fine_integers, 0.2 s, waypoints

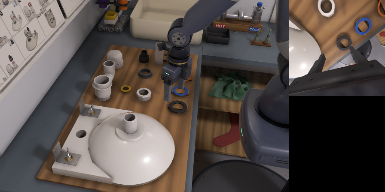R 407 -18 871, 0 0 -100, -44 -90 0, 76. Base. Camera 364 744 1494, 14 -75 -65, -98 -21 2
40691,-1838,87131,-30561,7090,24,7551,0,0,0

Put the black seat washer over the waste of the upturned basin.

38736,-3919,84233,-30837,6086,9,7551,-1,-8,1
